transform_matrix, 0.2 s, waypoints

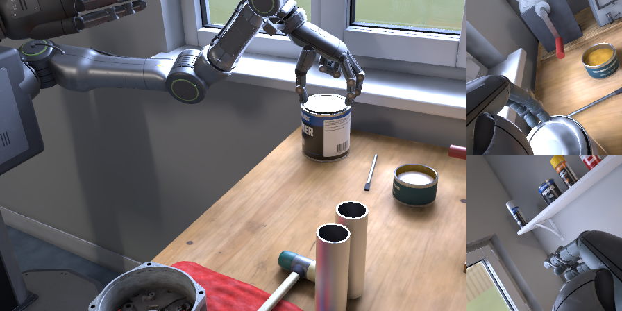R 706 -29 1353, 7 98 -17, 93 0 37, 114, tips 18 -13 147, 25 124 148, 5 125 149, -15 125 145, -33 123 122. L 863 387 1036, 1 1 -100, -94 -35 -1, 79, tips 17 -9 148, 28 -104 150, 7 -108 149, -12 -51 67, -26 -50 60. Camera 1302 -611 1503, -50 72 -48, 84 54 -7
right matrix: -0.359 0.930 0.074 0.706 0.190 -0.005 0.982 -0.029 0.914 0.367 -0.175 1.353; gripper: 0.114; thumb: 0.018 -0.013 0.147; index: 0.025 0.124 0.148; middle: 0.005 0.125 0.149; ring: -0.015 0.125 0.145; little: -0.033 0.123 0.122
left matrix: 0.345 -0.938 0.009 0.863 -0.938 -0.345 0.006 0.387 -0.002 -0.010 -1.000 1.036; gripper: 0.079; thumb: 0.017 -0.009 0.148; index: 0.028 -0.104 0.150; middle: 0.007 -0.108 0.149; ring: -0.012 -0.051 0.067; little: -0.026 -0.050 0.060

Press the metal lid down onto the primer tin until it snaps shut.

right matrix: -0.359 0.931 0.074 0.709 0.190 -0.005 0.982 -0.029 0.914 0.366 -0.175 1.353
left matrix: 0.338 -0.941 -0.004 0.863 -0.941 -0.338 0.003 0.387 -0.005 0.002 -1.000 1.026; gripper: 0.064; thumb: 0.019 -0.032 0.146; index: 0.027 -0.096 0.150; middle: 0.007 -0.094 0.148; ring: -0.012 -0.050 0.067; little: -0.025 -0.050 0.060
